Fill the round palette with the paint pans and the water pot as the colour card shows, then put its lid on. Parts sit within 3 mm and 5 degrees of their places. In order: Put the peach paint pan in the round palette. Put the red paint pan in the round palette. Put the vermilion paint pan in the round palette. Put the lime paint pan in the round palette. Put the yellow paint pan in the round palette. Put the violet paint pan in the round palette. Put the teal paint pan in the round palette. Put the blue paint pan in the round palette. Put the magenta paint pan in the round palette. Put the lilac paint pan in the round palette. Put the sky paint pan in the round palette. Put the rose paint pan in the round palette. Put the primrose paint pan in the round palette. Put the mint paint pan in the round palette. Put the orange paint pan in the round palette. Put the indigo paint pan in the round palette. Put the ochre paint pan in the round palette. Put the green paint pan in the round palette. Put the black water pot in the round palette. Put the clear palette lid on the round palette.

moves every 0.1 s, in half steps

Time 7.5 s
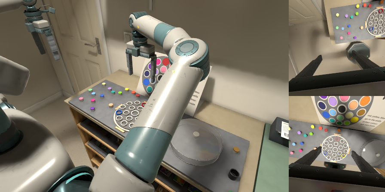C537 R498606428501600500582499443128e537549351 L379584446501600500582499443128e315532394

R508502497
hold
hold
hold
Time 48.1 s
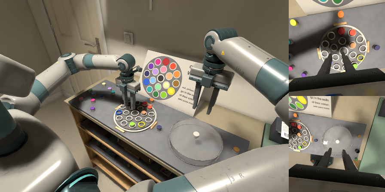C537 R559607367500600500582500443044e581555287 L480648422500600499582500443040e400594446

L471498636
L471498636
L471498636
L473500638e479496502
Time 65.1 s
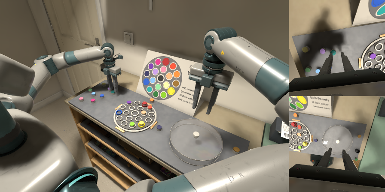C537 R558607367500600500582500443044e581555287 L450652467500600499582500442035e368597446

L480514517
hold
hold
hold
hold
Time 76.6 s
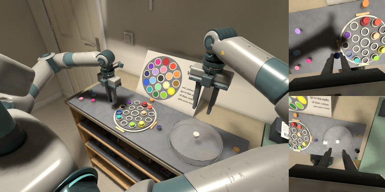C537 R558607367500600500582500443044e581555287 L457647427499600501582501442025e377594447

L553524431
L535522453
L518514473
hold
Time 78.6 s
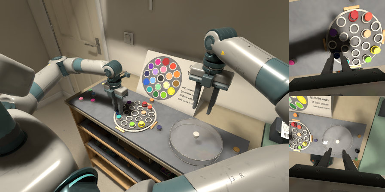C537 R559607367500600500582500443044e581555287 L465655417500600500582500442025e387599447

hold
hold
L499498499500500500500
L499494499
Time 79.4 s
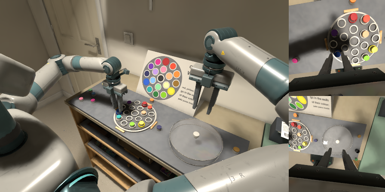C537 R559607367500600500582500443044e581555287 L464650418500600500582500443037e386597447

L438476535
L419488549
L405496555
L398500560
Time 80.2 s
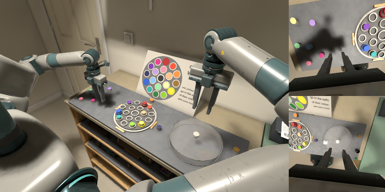C537 R558607367500600500582500443044e581555287 L436648436501600500582500443040e352595442

L406518557
L420522548
L440524536
L458520523
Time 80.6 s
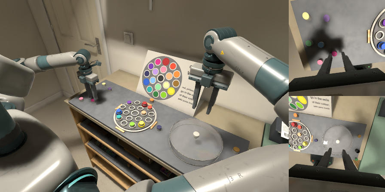C537 R558606367500600500582500443044e581555287 L422652445501600500582499443040e338597437

L476512513
hold
hold
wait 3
L501498496
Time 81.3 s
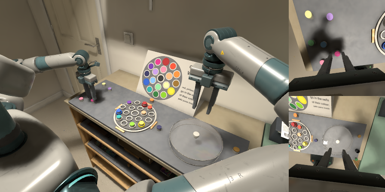C537 R558607367500600500582500443044e581555287 L419654447500600500582500443040e335598435

hold
hold
hold
hold
L503516497
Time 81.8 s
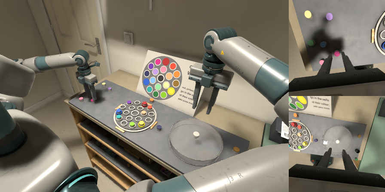C537 R558607367500600500582500443044e581555287 L419654446500600500582500443040e336598435

L504532499
L503536497
L501522499
L499510499
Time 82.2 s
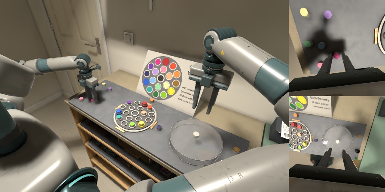C537 R558607367500600500582500443044e581555287 L420659446500600500582500443040e336600436

hold
hold
L501498499500500500460
hold
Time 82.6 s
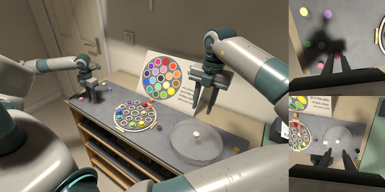C537 R558606367500600500582500443044e581555287 L420659446500600500582500443025e336600435

hold
hold
L499494499
L499478499
L503458497
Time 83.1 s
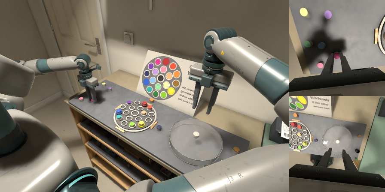C537 R558607367500600500582500443044e581555287 L420659446500600500582500443025e336600436

L521442495
L548436491e553472526
L583442489
L611454485
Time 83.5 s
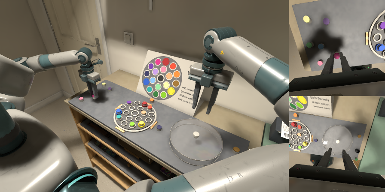C537 R558606367500600500582499443044e581555287 L426649446500600500582500443025e343596439

L631472482
L640484482
L644492481
L644496481
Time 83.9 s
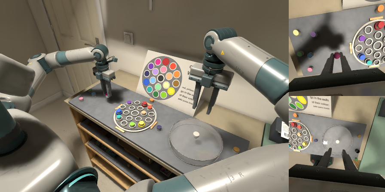C537 R559607367500600500582499443044e581555287 L449646443499600500582500443025e366595445

L644498481
Re500502506 L643500482e643494505
L638500484e633492498
L627502484
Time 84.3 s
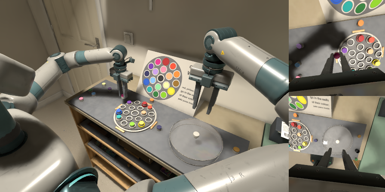C537 R559607367500600500582499443044e581555287 L473646440499600499582500443025e390594447

L606508485
L582518490
L554524493
L531524497
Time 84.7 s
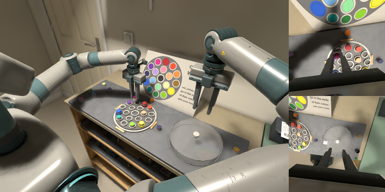C537 R559607367500600500582500443044e581555287 L488648438499600500582500443025e405594445

L514520497
L504516499
hold
hold
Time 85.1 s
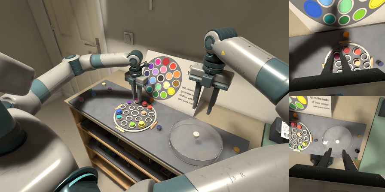C537 R559607367500600500582500443044e581555287 L490651438500600500582500443025e406596445

hold
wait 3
L496498501
hold
hold
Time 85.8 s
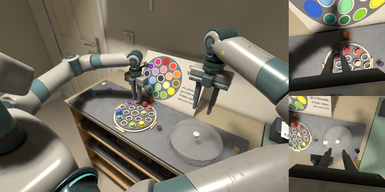C537 R559607367500600500582500443044e581555287 L490652438500600500582500443025e406596445

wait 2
L497508497
L497518497
L497522497
L499516499
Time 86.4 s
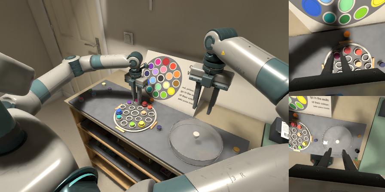C537 R559607367500600500582500443044e581555287 L490654438500600500582500443025e406598445

L499508499
hold
hold
hold
L497500500500500500510
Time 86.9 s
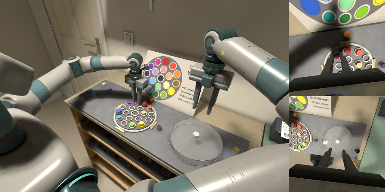C537 R559607367500600500582500443044e581555287 L490655438500600500582500443025e406598445

hold
hold
hold
L499494499
L499478499
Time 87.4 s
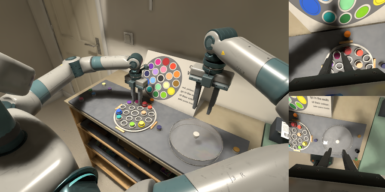C537 R559607367500600500582500443044e581555287 L490655438500600500582500443035e406598445

L494460500
L480456512
L459462528500500500505
L433476552
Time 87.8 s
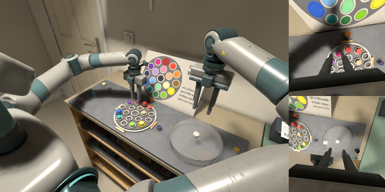C537 R559607367500600500582500443044e581555287 L488649440500600500582500443040e404596445

L411488569e415494513
L394496581e401496510
L387498585
L384498588
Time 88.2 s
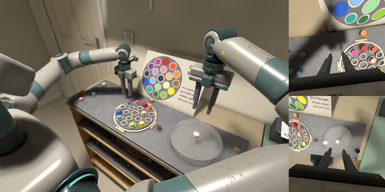C537 R558607367500600500582500443044e581555287 L472648453500600500582500443040e388595447

L386498590
L386504590
L387510588
L395518580e428508491
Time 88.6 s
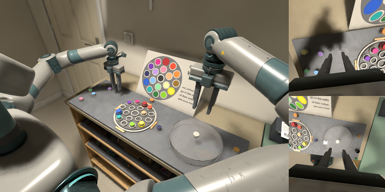C537 R558607367500600500582500443044e581555287 L454649468500600500582500443040e372596446

L411522569e438508490
L434522551e462506494
L455520535e474506495
L475512517
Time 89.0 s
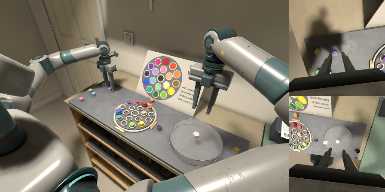C537 R558606367500600500582500443044e581555287 L441653478500600500582500443040e363597445

L489506506
hold
hold
hold
hold
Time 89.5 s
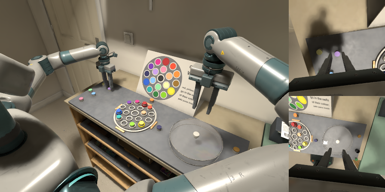C537 R558607367500600500582500443044e581555287 L440654479500600500582500443040e362597445

hold
L501498496
hold
hold
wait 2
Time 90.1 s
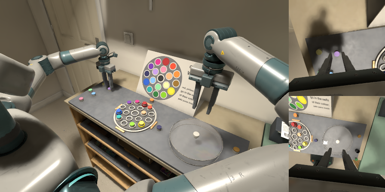C537 R558607367500600500582500443044e581555287 L440654479500600500582500443040e362597445

L501516499
L501530499
L501534499
L500522500
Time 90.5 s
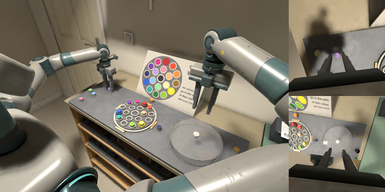C537 R558607367500600500582500443044e581555287 L440658479500600500582500443040e362599445

hold
hold
hold
L500498497500500500460
hold
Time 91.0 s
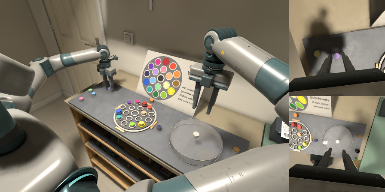C537 R558607367500600500582500443044e581555287 L440659479500600500582500443028e362599445

hold
hold
L500488497
L499470499
L507450490501498499500
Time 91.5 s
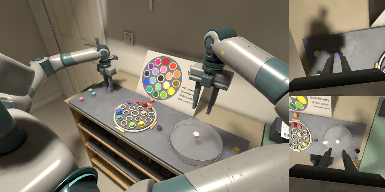C537 R558607367500600500582500443044e581555287 L440658479500600500582500443025e362599445

L519436474501494499500
L539436448500492500500
L558446425500488500500
Re500504506 L573462407499488501500e555482509
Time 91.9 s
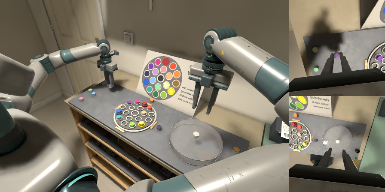C537 R558606367500600500582499443044e581555287 L445648472500600500584500446025e366595445

L583478397500486500500
L586490391499488501500
L587496390499488499500
L587498390499488499500
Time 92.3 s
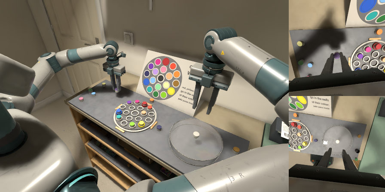C537 R558607367500600500582500443044e581556287 L460645455500600501588501453025e376594447

L586498391499486499500
L586498394499486499500e593494498
L580500400499486499500
L569506411499488499500
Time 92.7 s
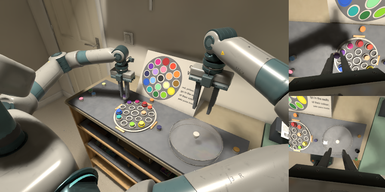C537 R558607367500600500582500443044e581556287 L472646440500600501591500459025e391593447

L555514426500490500500
L540522447500492500500
L525526466500494500500
L512524481499496499500
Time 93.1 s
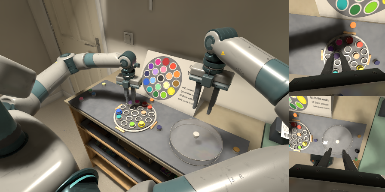C537 R559607367500600500582500443044e581556287 L482649428500600501594501465025e400595446

L504518490
L500510497
L499504499
hold
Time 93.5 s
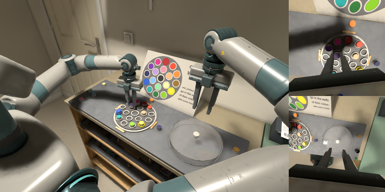C537 R559607367500600500582500443044e581556287 L483651426500600500594500466025e401596446

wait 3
L497500500
hold
hold
L497508500
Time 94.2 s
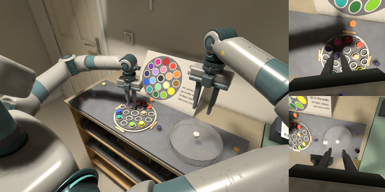C537 R559607367500600500582500443044e581556287 L483652427500600500594500466025e401596446

L497518500
L497522500
L497518500
hold
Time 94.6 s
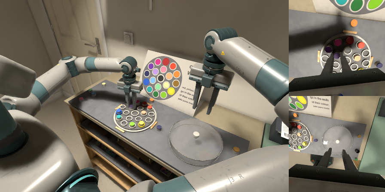C537 R559607367500600500582500443044e581556287 L483655427500600500594500466025e401598446

hold
hold
L497502500500500500510
hold
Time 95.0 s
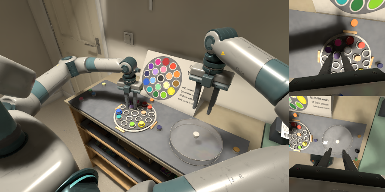C537 R559607367500600500582500443044e581556287 L483655427500600500594500466035e400599446

hold
hold
L497486497
L497468497
L487456504
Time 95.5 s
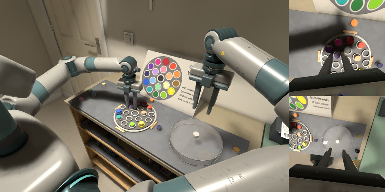C537 R559607367500600500582500443044e581556287 L483654427500600500594500466035e400598446

L469458515500504500500
L440470531500508500505
L413482547500512500500
L389492560500512500500e387498505
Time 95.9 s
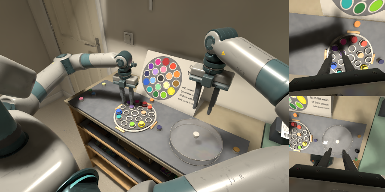C537 R559607367500600500582500443044e581556287 L475648431500600500593500462040e392595447

L378498566500514500500e374496501
L372498569500514500500e371498495
L371500567500514500500
L370498569501512501500
